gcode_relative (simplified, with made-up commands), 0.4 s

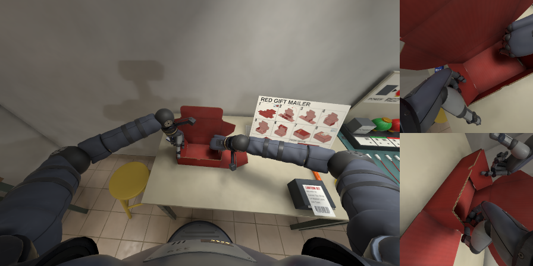R 542 -101 815, 45 -19 -87, 25 96 -8, 0, tips 15 36 106, 20 50 106, 6 45 59, -10 43 56, -22 42 51. L 488 95 873, -50 -10 -86, -87 6 50, 65, tips 15 12 123, 16 -93 127, 6 -43 74, -9 -40 66, -21 -39 60. Base. Head 0 50. Camera 122 0 1443, 64 0 -76, 0 -100 0

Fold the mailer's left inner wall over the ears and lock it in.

T2 G91 G1 X0.0 Y0.0 Z0.0 A0.0 B0.0 C0.0 S68.5
T2 M100 (index) 1.3 -6.5 -1.4
